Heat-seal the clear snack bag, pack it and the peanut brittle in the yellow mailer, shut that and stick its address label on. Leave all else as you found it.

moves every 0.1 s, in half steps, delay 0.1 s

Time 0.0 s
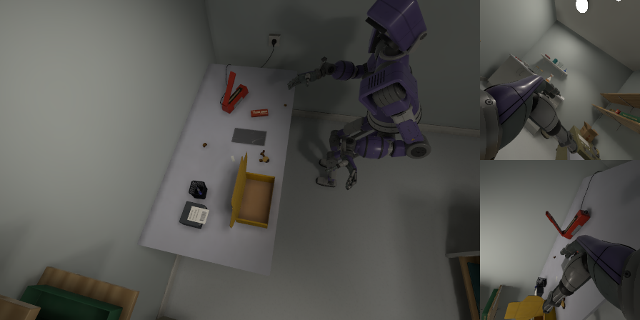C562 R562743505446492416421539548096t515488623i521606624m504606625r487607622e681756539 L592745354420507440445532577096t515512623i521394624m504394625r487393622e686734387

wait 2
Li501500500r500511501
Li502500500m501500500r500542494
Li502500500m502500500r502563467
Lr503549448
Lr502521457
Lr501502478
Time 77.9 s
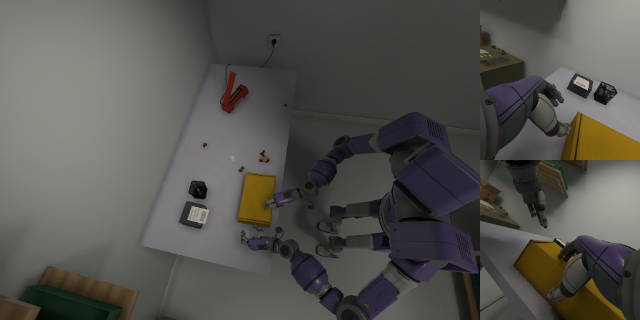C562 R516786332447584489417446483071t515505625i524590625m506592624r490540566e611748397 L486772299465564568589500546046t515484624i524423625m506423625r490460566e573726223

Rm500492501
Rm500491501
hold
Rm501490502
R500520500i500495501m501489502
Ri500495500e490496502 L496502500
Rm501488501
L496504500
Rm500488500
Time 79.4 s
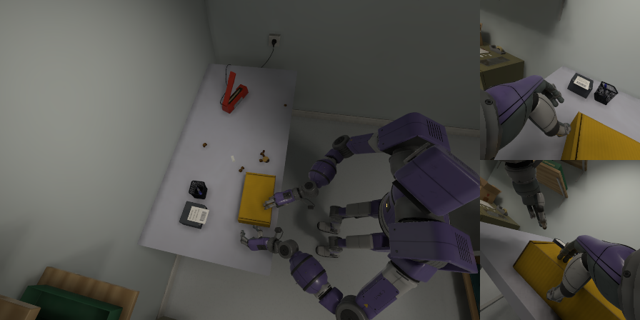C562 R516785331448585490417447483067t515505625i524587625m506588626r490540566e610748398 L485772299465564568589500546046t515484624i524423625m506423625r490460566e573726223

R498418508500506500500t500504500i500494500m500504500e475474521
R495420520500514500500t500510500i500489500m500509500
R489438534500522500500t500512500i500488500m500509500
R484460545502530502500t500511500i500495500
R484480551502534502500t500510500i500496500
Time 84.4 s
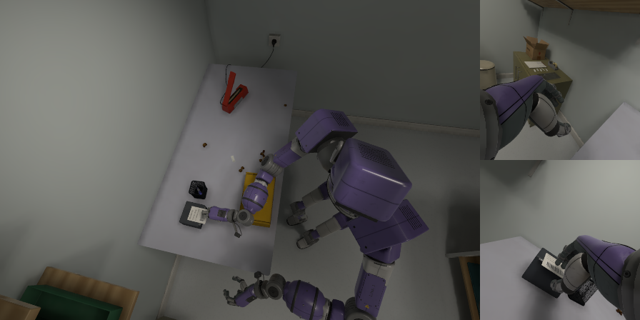C562 R432782318443581513421441518032t515523624i524570625m506571625r490540566e516746373 L464772240435564540552500585046t515484624i524423625m506423625r490460566e579726220

R498502502
R500500500
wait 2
R486504501
R474506505
R468504507
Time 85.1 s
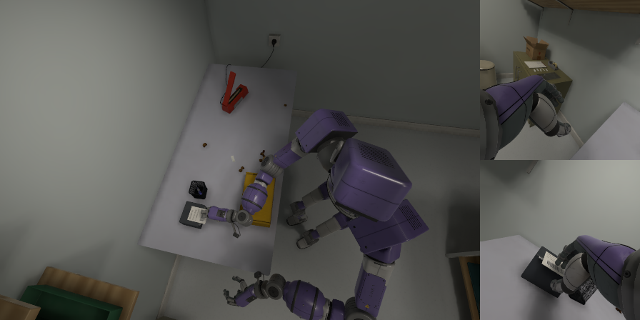C562 R430783319443581514422441519032t515523624i524570625m506571625r490540566e516746372 L464772240435564540552500585046t515484624i524423625m506423625r490460566e579726221

R472500507t500503500i500498500m500498500
R484496503t500509500i500492500m500492500
Rt500512500i500489500m500488500
R502496500t500502500i500499500m500499500
R504496498t501506498i500498499m500497499r500500499
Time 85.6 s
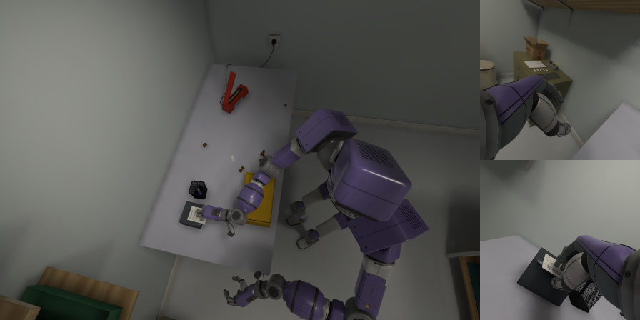C562 R425783320443581514422441519014t515532624i524561625m506562625r490540566e513744370 L464772240435564540552500585046t515484624i524423625m506423625r490460566e579726221

R504496500t500503500i500496500m500496500r499500500
R504496498t500503500i500498500m500497500r499500500
R502496500t500505499i499497499m500497499r500500498
R502496498t500499500i500500501m500500501r501500500
R504496500t500502500i500498500m500498500
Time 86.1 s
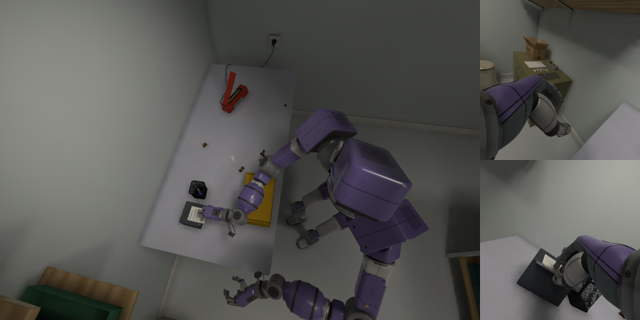C562 R425782320443581514422441519008t515536624i523560625m506559625r490540565e514744371 L464772240435564540552500585046t515484624i524423625m506423625r490460566e579726221

R504496500t500498501i500500501m500499500
Rt500501500i500499499m500498499
Rt500505499i500497499m500497499r500500499
Rt500502500i500497500m500498500r500500501
Rt500503501i500497501m500496501
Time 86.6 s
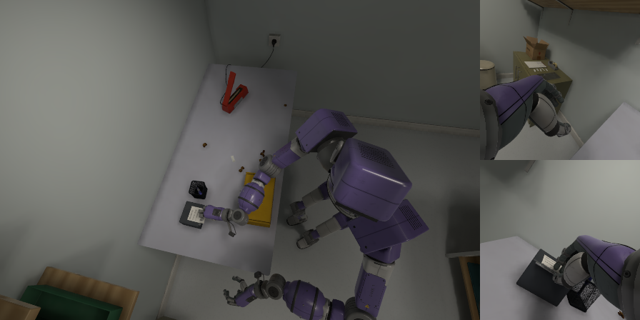C562 R426781320443581514422441519003t515539624i524557625m506556624r490540565e514744371 L464772240435564540552500585046t515484624i524423625m506423625r490460566e579726221

Ri500497501
Rt500504500i500495500m500498500
Rt500503499i500498499r500500499
Rt501507497i499497498m500496498r500500498
Rt501511496i498495497m499494497r500500497
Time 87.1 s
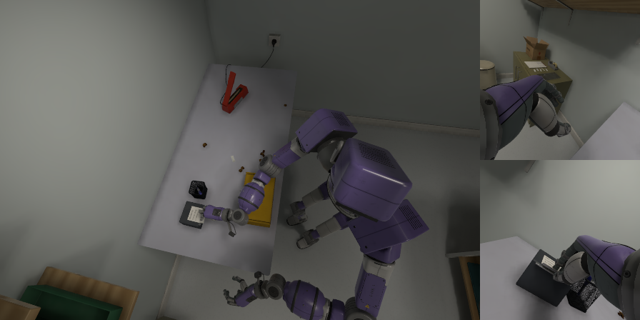C562 R426781320442581514422441519000t515539625i524554626m506555626r490540566e514744371 L464772240435564540552500585046t515484624i524423625m506423625r490460566e579726221

Rt501510496r500500497
R500500498r500500497
R502490498r500500497
R504478498t501508497r500500497
R506468498r500500497
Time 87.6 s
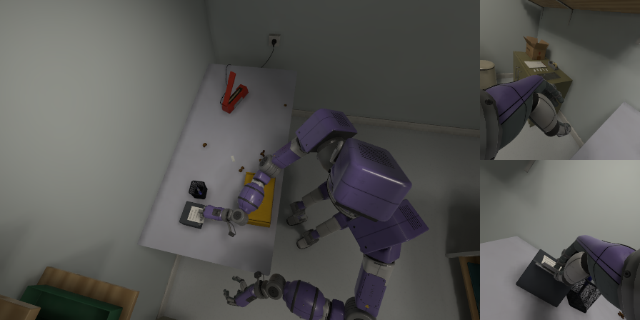C562 R426780319443581514422441519000t515542623i523554625m506554625r490540561e514744372 L464772240435564540552500585046t515484624i524423625m506423625r490460566e579726221

R508462498500500502500r500501497
R514456499502500508500e495498514
R520450495503500514500r499501498e497498514
R524442493503500518500
R524444493503500518500
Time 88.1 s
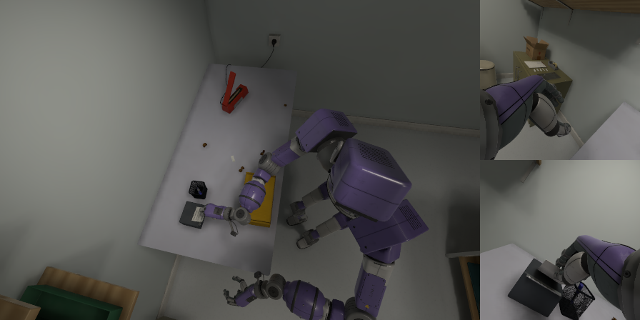C562 R430768318437576515426435518000t515542623i523554625m506553625r490542557e513744375 L464772240435564540552500585046t515484624i524423625m506423625r490460566e579726220

R520456495503500514500r500501499
R514472497504500508500
R508486498502500504500
R502496500
hold
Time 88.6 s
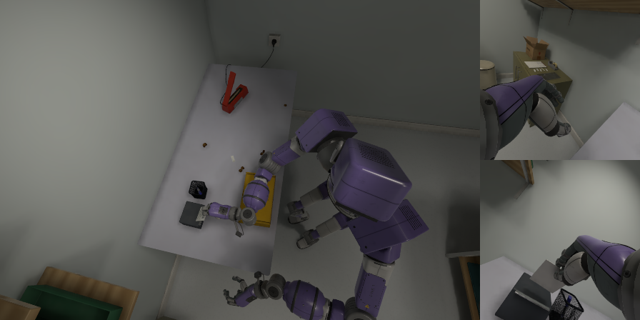C562 R434759318430570517432428516000t515542623i523554625m506553625r490543556e514745376 L464772240435564540552500585046t515484624i524423625m506423625r490460566e579726221

hold
B496499498
B487494491
B473488482
Rt500506498r500501500 B460482474
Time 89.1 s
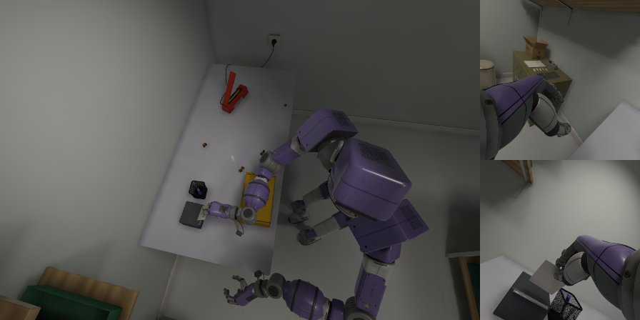C562 R435759322431570518432428517000t515542623i523554625m506553625r490543556e519745382 L465773244436564542554499584046t515484624i524423625m506423625r490460566e580726225

B451479468
B447477465
B447477465
B451479468
B460483474
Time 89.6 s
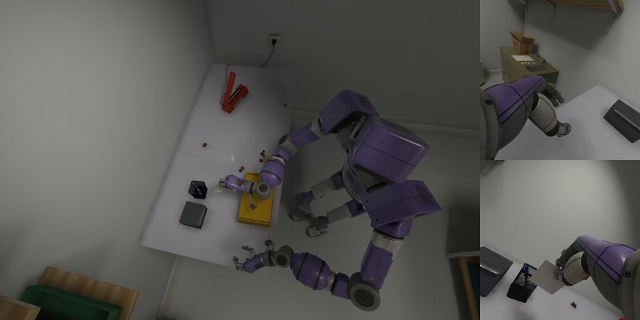C562 R458759361433570526435428525000t515542623i523554625m506553625r490544556e548745409 L478772280441564549564500577046t515484624i524423625m506423625r490460566e589726246

B472488482
B486494491
hold
hold
hold
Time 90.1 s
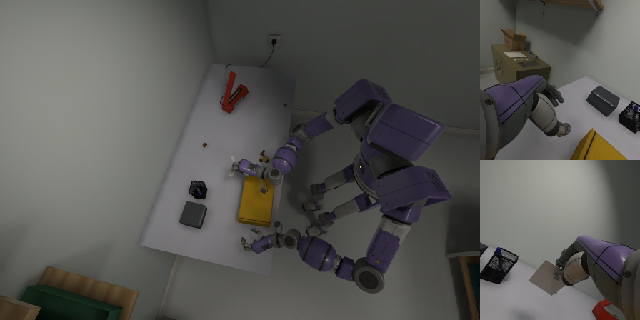C562 R468759374434570529437428528000t515542623i523554625m506553625r490544556e557745417 L484772293443564551567500574046t515484624i524423625m506423625r490460566e593726252

hold
hold
hold
hold
R506500496500492500500t499507497m500495497
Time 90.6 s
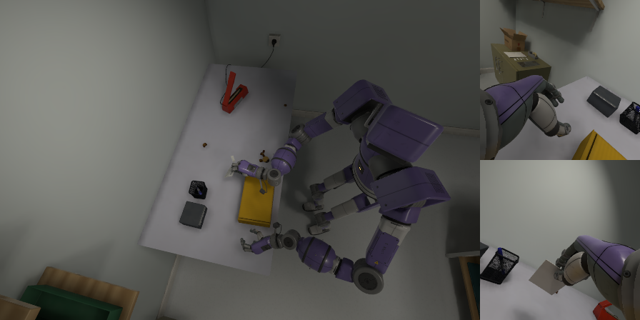C562 R467759374434570529436428528000t515542623i523554625m506553625r490544556e557745416 L484772292443564552567500574046t515484624i524423625m506423625r490460566e592726252

R512500495500482500500
R518500493500472500500
R520500489500466500500
R522500489500464500500
R522500489500464500500
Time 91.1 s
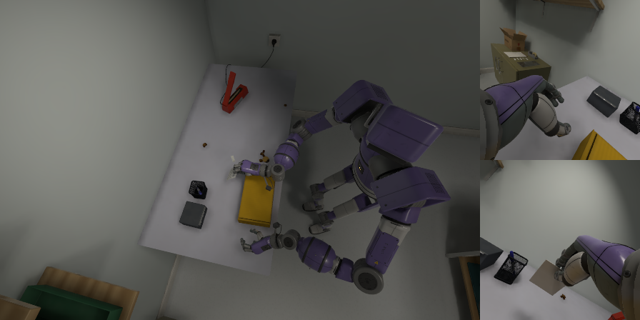C562 R471759371430570516432428516000t514542623i523554625m506553624r490544556e560745425 L484772292443564552567500574046t515484624i524423625m506423625r490460566e592726252

R523500487500462500500e510480560
R523500487500462500500e506476560
R520500489500464500500e506476554
R520500489500462500500e508474550
R521500487498462500500e508472548
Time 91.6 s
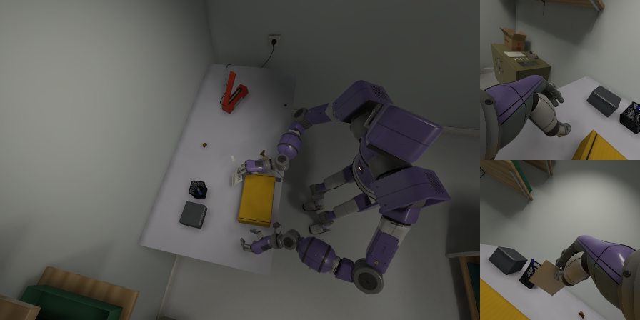C562 R477759367429570490431428490000t514542623i523554625m506553624r490544556e563738443 L484772292443564552567500574046t515484624i524423625m506423625r490460566e592726252

R520502489498462500500
R520500489498464500500
R519500487498464502500 L500500502t500498500i500502500m500503500
R519500487498462502500 L501498514494504502500t500496500i500505500m500505500
R518502489498464502500 L505498530486510503500t500496500
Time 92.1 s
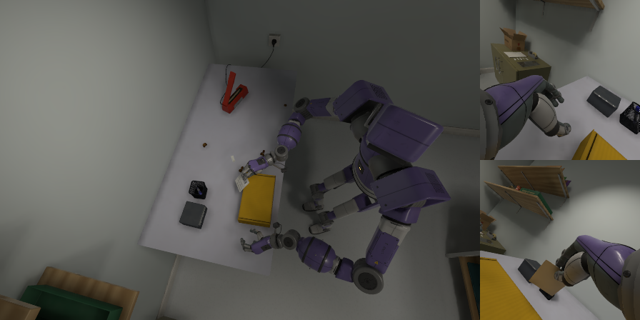C562 R483759362436569465439427468000t514542623i523554625m506553624r490544556e565732453 L484772292443564551567500574044t515483624i524424625m506425625r490460566e592726252

R519500487498464502500 L506496540478516507500i500501500m500501500
R519500485496462502500 L506496546474520509500t500493499i500503500m500503499r500500498
R519500485494462504500 L506496544472520509500t500499500i500501500m500501500r500501500
R519504485494464504500 L506496542472522509500t500495499i500503499m500503499r500500499
R517506487494466504500e544562454 L506496542472522511500t500502500i500499500m500499500r500500501
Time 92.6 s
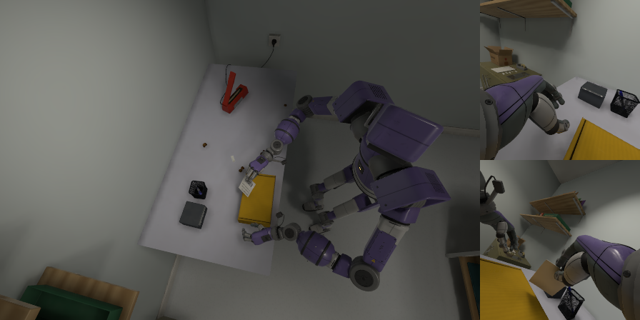C562 R488759358449566445454425453000t514542623i523554625m506553624r490544556e569735454 L485772302446571546577518562033t515477624i524429625m506429625r490460565e591728254

R517506487494464504500t499506498m500496498e532556445 L506496544472522511500
R517508487492464506500 L506496542472520509500t500503501
R515504487488464505500 L506496540470520509500e482494505
R517506485488464505500 L506496542470522509500
R515508485488466505500 L506496542472522509500
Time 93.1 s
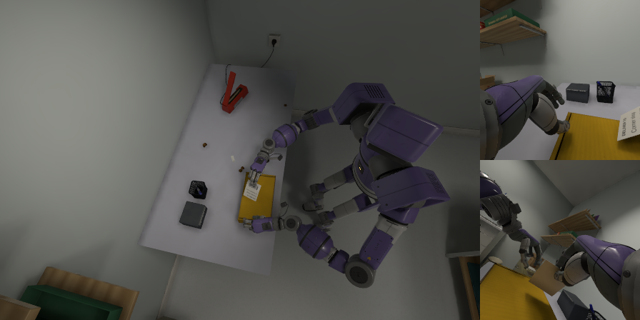C562 R494760354469558425476419447000t514541623i523553625m506553624r490544556e574747439 L487771314448578534584541534036t515479624i524428625m506428625r490460566e587728256

R513518485490468506500 L506498540472522509500
R511526484494470504500 L506498542472522509500
R508536490500482502500 L506498540472522509500
R504542496508494498500 L506498538472520509500
R502546502514498497500 L507496536472520509500
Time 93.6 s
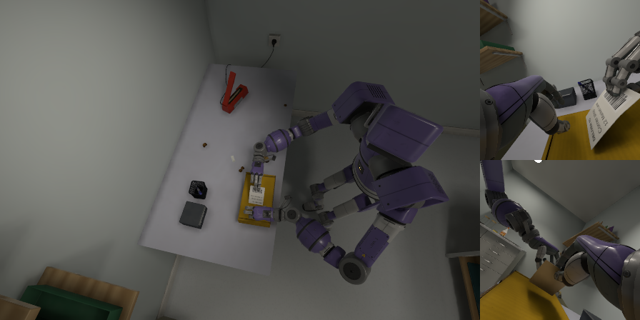C562 R497766350486553416491415448000t514541623i523553625m506553624r490544556e568748432 L489770324447582524585553507036t515479624i524428625m506428625r490460566e583728258

R500544510516500497500 L507498536472522509500e478488505
R502536512518500497500 L503498526478518507500
R502526510516500499500 L503498516484512505500
R502514506510500498500 L504500508
L500500502498502500500
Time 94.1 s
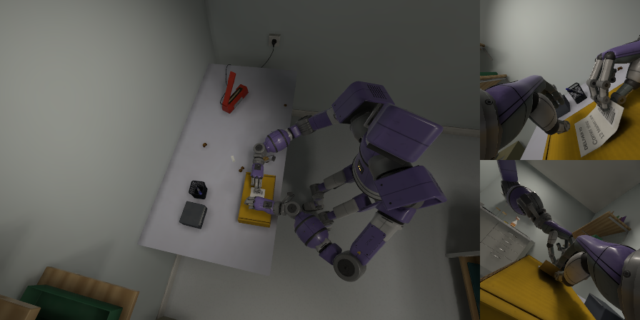C562 R497777352488564424490423437000t514541623i523553625m506553624r490544556e567747433 L490770332445582515580557481036t515479624i524428625m506428625r490460566e579726260

hold
L500500500500500500500
hold
L500502500
L500508508
L503518516
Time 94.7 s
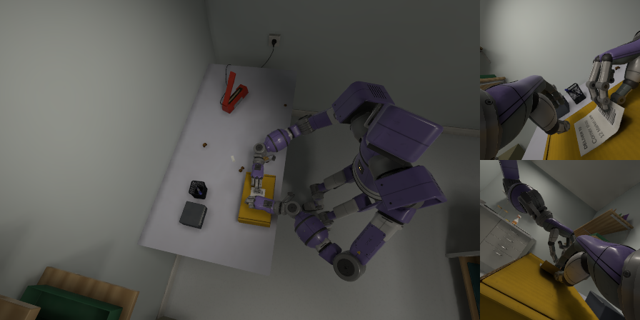C562 R498777352488565425489424436000t514541623i523553625m506553624r490544556e567746433 L490770332445582514579557479036t515479624i524428625m506428625r490460566e578727261

L503524518
Rt500505499i500497499m500497499 L503526516
R500498500t500502500i500499500m500499500 L502526510
R500496498t500499500i500501500m500501500 L502526504
R500494498i500501500 L500524498
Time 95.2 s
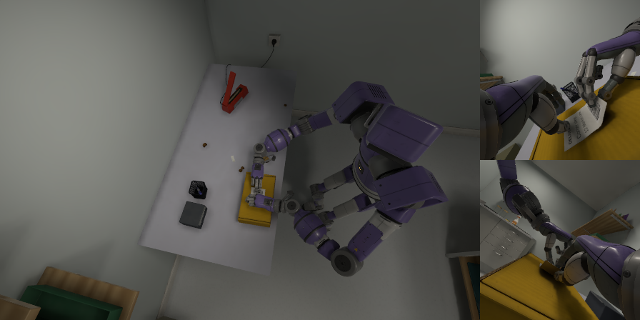C562 R498777352488565425489424436000t514541624i523554625m507553625r490544556e567746434 L491776336444582514579557480033t515476624i524428625m506428625r490460566e579731264

R500496498t500498500i500502500m500502500 L500528498e502506506
R498498502t501497500i500503500m500503500 Lt499508501
R500498506t501493500i500506500m500507500r500499501 L498518500t499513502
R500500510t501492500i500506500m500507500r500499505 Lt499516503
R500500512t502492500r500499505 Lt498519503
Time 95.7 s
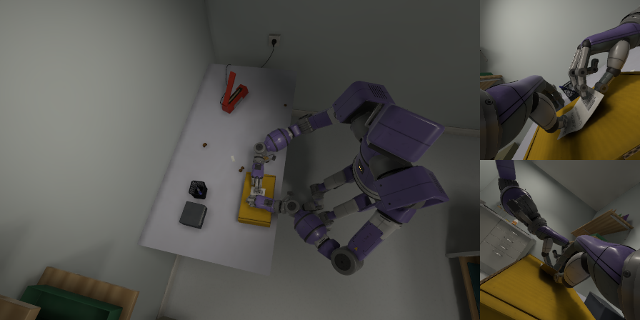C562 R498776352488565425489424435006t514536624i523557625m507557625r490543556e567746434 L491778336444582515579558480025t516467622i524428625m506428625r490460566e579731265

R499498514t502494500r500499505 Lt497522504
R500498512r500499505 Lt496524503
R500498512r500499504 Lt494526503
R500498512t501498501r500499503 Lt493527503
R500498512 Lt493529503
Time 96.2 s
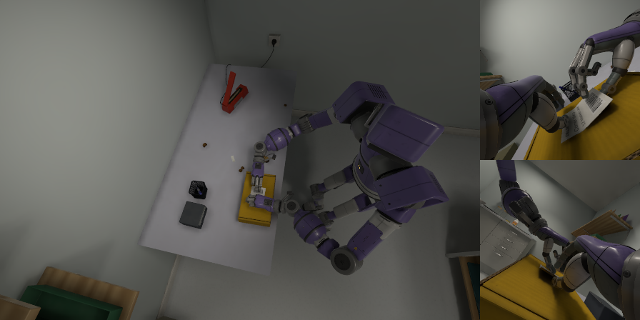C562 R498776354488565425489424436017t515529624i523562625m507562625r490541564e568746435 L490778336444582515579558480026t519469622i524428625m506428625r490460566e579731265

R500498510t500501501 Lt492530502
R498500504t500503500 Lt492531501
R498500502 Lt492533501
R498500504 Lt491534500
Lt491535500
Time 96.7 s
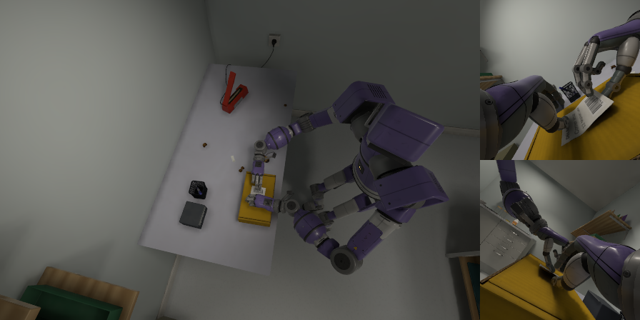C562 R498776356488565425489424436017t516530625i523562625m507562625r490541566e568746436 L490777337444581515579558480028t518471623i524428625m506428625r490460566e579731265

R498500502 Lt490535499
Lt490535499
Lt490535499
Lt490535499
hold
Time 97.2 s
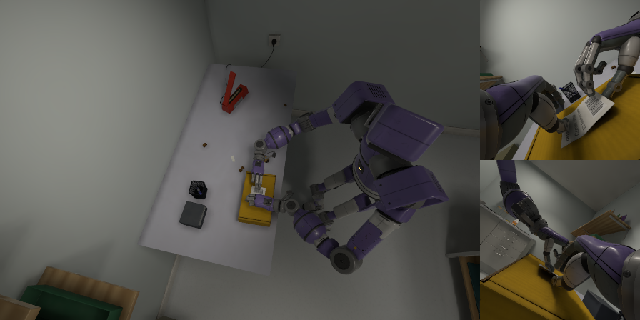C562 R498776357488565425489424436016t516530625i523562625m507562625r490541566e568745437 L490777337444581515579558480031t516474623i524428625m506428625r490460566e578731265

hold
R498500498 Lt491532499
R496500496 Lt491531499
Lt491530499
Lt491529500
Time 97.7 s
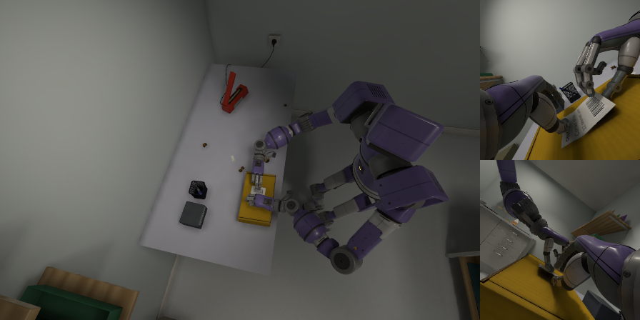C562 R498776357488565425489424436016t516530625i523562625m507562625r490541566e568745436 L490777337444581515579558480031t516474623i524428625m506428625r490460566e578731265

Lt491528500
Lt491526500
Lt492525500
Lt492524500
Lt492523501
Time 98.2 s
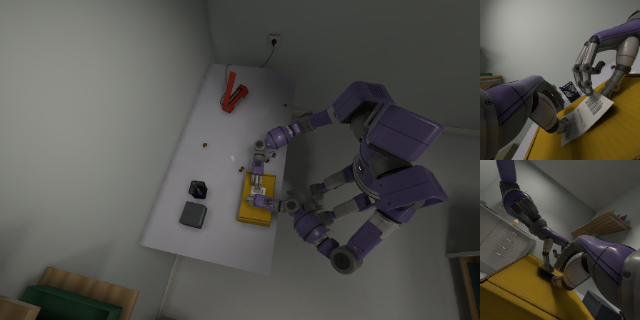C562 R498776357488565425489424436016t516530625i523562625m507562625r490541566e568745436 L490778337444581515579558480030t516473621i524428625m506428625r490460566e579732265

Lt492522501
Lt492521501
hold
hold
Lt493520502
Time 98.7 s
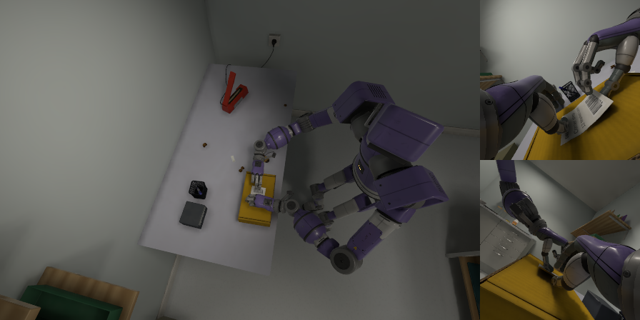C562 R498776357488565425489424436016t516530625i523562625m507562625r490541566e568745436 L490778337444582515579558480030t516473620i524428625m506428625r490460566e579732265

hold
Lt493519502
hold
hold
Lt494520502
hold
Lt494521502
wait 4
Lt494520503
hold
hold
hold
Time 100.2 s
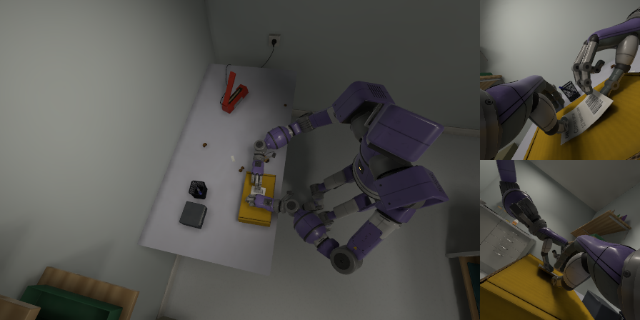C562 R498776357488565425489424436016t516530625i523562625m507562625r490541566e568745436 L490778336444582515579558480029t516472620i524428625m506428625r490460566e579732265

hold
Lt494522502
hold
Lt494523503
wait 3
R500502504 Lt493523502
R500502506 Lt493524502
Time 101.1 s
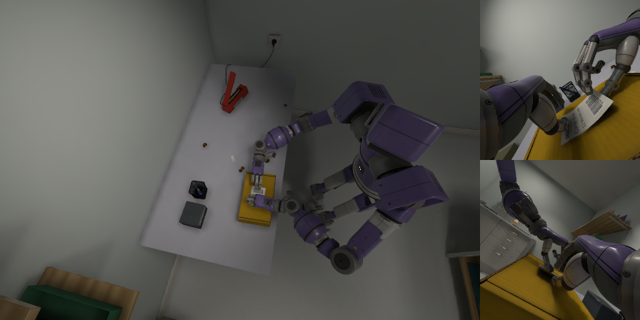C562 R498776357488565425489424436016t516530625i523562625m507562625r490541566e568745437 L490778337444581515579558480030t516472621i524428625m506428625r490460566e579731265

R500500508 Lt493525502
R500500508
R500502508
R500502508 Lt494525502
hold
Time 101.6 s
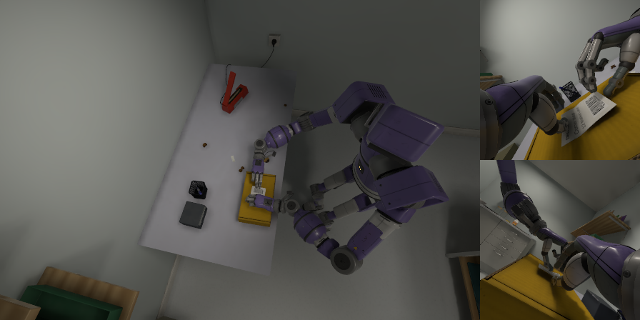C562 R499776359488565425489424436016t516530625i523562625m507562625r490541566e569745438 L490777336444581515579558480030t515473621i524428625m506428625r490460566e579731265

Lt494526502
hold
hold
Lt495526502
hold
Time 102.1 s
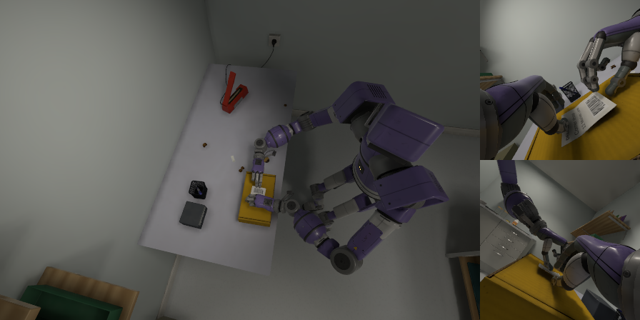C562 R499776359488565425489424436016t516530625i523562625m507562625r490541566e569745438 L490777336444581515579558480031t515474622i524428625m506428625r490460566e579731265

hold
hold
hold
Lt495527502
hold
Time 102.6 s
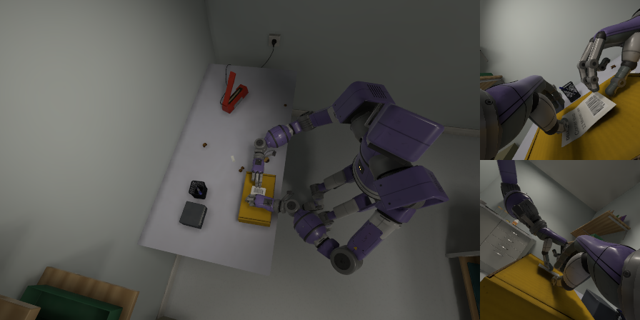C562 R499776359488565425489424436016t516530625i523562625m507562625r490541566e569745438 L490777336444581515579558480031t515474622i524428625m506428625r490460566e579731265

Lt496527502
R500502502
R502500510502500500500
R503500522504502500500 Lt495528501
R504500538504502500500 Lt495529501
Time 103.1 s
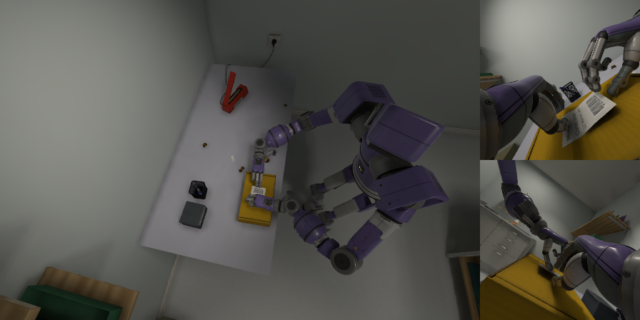C562 R499776361488566426489425435016t516530625i523562625m507562625r490541566e570745440 L490777336444581515579558480031t516474623i524428625m506428625r490460566e579731265

R506500544504500498500
R505504536 L502516498t495529501
R503514520502500500500 L504510500t495530501
R502520508 L506508508
R500520502t499500500 L507508516t497527500
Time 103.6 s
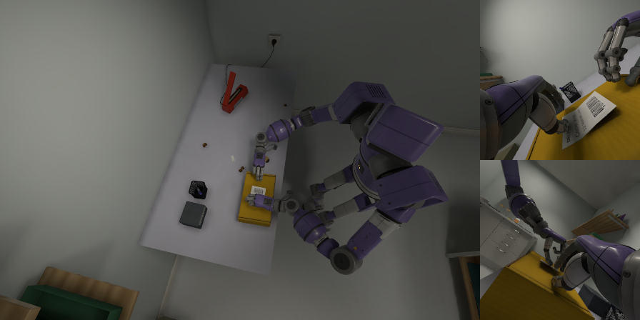C562 R500777369487568428489427433015t516532624i523562625m507562625r490541566e572743444 L490776337444582515579558480034t514476623i524428625m506428625r490460566e578731265

R500516500t499497501 L509510528
Rt499493502 L511514536t502521499
Rt499491502 L510516544500502498500t506518500
Rt499489502 L512516547t508515501
Rt499488503 L510516546t510513501e491516530
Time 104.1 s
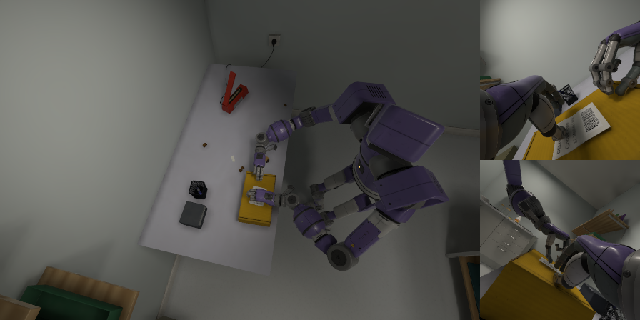C562 R501778370487568428489427433009t516538623i523562625m507562625r490541566e572743444 L492775344444582514579558479043t504485623i524428625m506428625r490460566e576733269

Rt499486503 L510516548t513509501e491516532
Rt499485503 L510518550t516508502e493520534
Rt499485503 L510514544t521516501i500492500m500492500e495518532
Rt499483503 L507496528t520520501i500490500m500490500e495508516
R500508498t499482503 L502478506e496494496
